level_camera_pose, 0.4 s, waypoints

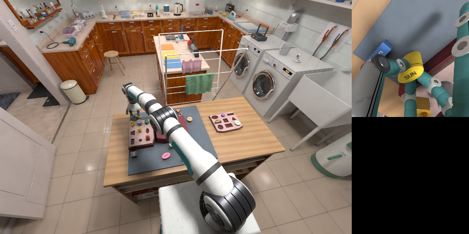R -287 767 676, 0 100 1, 2 1 -100, 19, tips 0 -17 146, 97 -32 142, 10 15 146, -10 14 146, -89 -29 145. Base. Camera 839, 0 76 65, 100 0 0
R428692419500600501502501400019t500500500i500500500m500500500r500500500l500500500 B500500500

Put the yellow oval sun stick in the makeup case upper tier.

R431675415500600500484500401004t500516491i502499498m493487493r508488493
